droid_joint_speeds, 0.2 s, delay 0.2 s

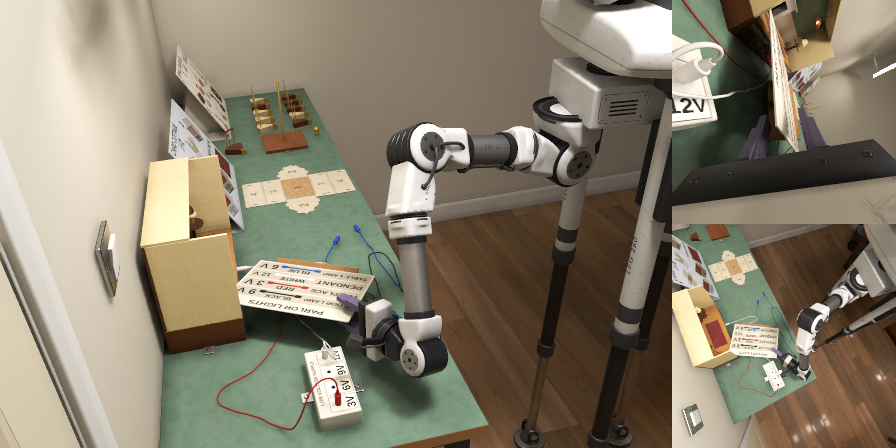R joints -18 110 -148 98 -100 111 78, 720 153 905, 55 -82 -13, -4 -18 98, 40. Torso joints 646. Base. Camera 767 1101 1680, -4 -86 -52, -99 9 -7

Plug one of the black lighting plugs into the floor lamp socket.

[0.01, 0.01, 0.01, 0.02, 0.01, -0.01, -0.03, 1.00, 0.000, 0.000, 0.000, 0.00]
